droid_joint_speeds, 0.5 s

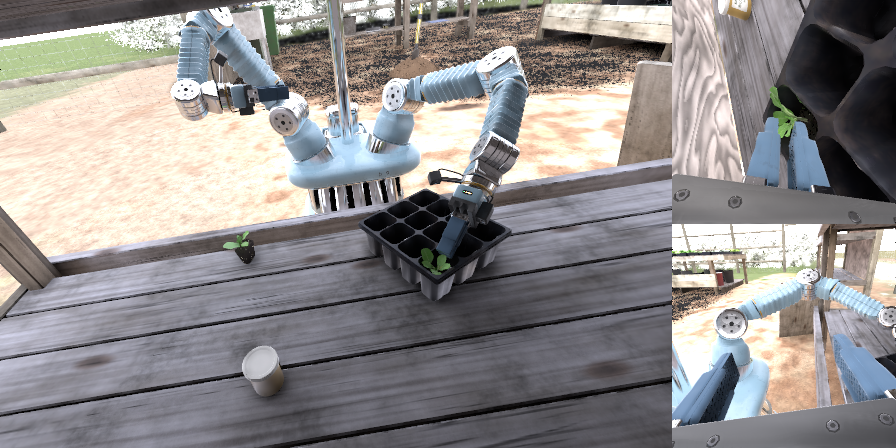R joints -65 -8 -86 120 47 98 47, 324 -191 743, -15 99 -8, 98 16 15, 94. L joints 30 59 48 81 -32 22 53, 731 100 493, 54 -61 -58, -43 39 -81, 14. Torso joints 170. Camera 1190 -121 931, -81 2 -59, 11 99 -12

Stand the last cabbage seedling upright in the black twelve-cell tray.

[0.00, 0.00, 0.00, 0.00, 0.00, 0.00, 0.00, 0.00, 0.10, -0.11, 0.06, 0.12, 0.04, 0.02, -0.01, 0.85, 0.000]
